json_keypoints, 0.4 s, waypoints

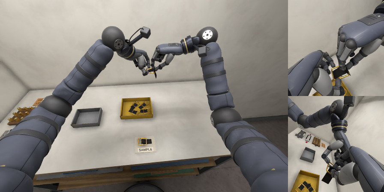R 580 -51 339, 1 44 -90, 17 89 43, 0, tips 16 40 122, 16 55 123, 7 45 63, -10 43 56, -22 41 51. L 587 -22 314, -13 -43 -89, -97 22 4, 21, tips 18 -22 107, 17 -71 108, 7 -44 67, -10 -42 59, -22 -40 54. Base. Head 0 46. Camera 131 0 618, 69 0 -72, 0 -100 0
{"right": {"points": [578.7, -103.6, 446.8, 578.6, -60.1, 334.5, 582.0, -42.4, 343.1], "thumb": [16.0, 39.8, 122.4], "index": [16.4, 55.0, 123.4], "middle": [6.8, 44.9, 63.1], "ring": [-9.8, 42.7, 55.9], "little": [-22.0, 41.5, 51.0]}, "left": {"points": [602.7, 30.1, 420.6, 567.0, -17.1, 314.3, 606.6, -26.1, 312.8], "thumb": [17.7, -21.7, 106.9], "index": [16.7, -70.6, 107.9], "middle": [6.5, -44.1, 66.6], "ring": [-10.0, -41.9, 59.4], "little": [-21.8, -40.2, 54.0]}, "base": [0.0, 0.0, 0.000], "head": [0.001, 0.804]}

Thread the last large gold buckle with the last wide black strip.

{"right": {"points": [578.7, -103.8, 446.7, 577.7, -65.0, 332.0, 583.0, -37.6, 345.5], "thumb": [14.8, 28.3, 124.7], "index": [15.3, 65.6, 125.8], "middle": [5.8, 43.4, 70.6], "ring": [-9.7, 41.2, 62.2], "little": [-21.4, 39.1, 56.4]}, "left": {"points": [602.5, 30.0, 420.9, 574.1, -18.9, 314.2, 599.1, -24.6, 313.3], "thumb": [17.4, -23.7, 105.7], "index": [17.7, -66.6, 106.1], "middle": [6.5, -44.0, 65.9], "ring": [-10.1, -42.0, 59.5], "little": [-21.5, -40.2, 54.1]}}
